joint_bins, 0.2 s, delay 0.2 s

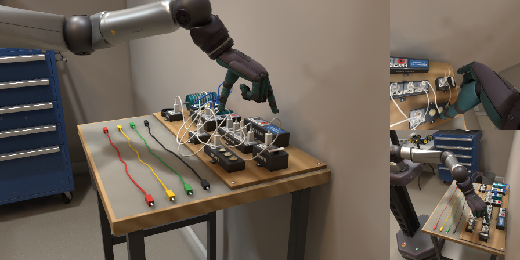R joints -26 100 -101 85 120 68 -23, 670 -176 961, 5 7 -100, 82 -57 0, 72, tips 15 -12 123, 15 106 124, 6 43 75, -10 40 66, -21 39 59. Torso joints 750. Base. Camera 265 -842 1190, 36 87 -34, 92 -39 -2

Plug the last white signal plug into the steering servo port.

132 130 122 115 123 127 119 191 128 128 128 128 128 128 128 128 128 128 128 128 128 128 128 129 128 128 128
